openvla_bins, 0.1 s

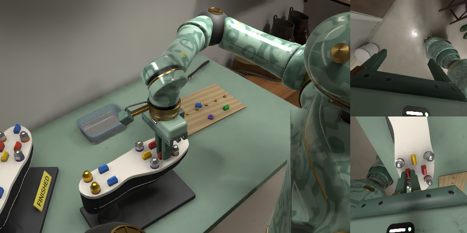R -27 82 829, -3 76 65, -59 -54 61, 11. L 33 452 224, -2 75 66, 23 -63 74, 110. Base. Camera 787, 2 -75 -66

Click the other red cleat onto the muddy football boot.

128 125 125 128 128 128 0 128 128 128 128 128 128 255 128 128 128
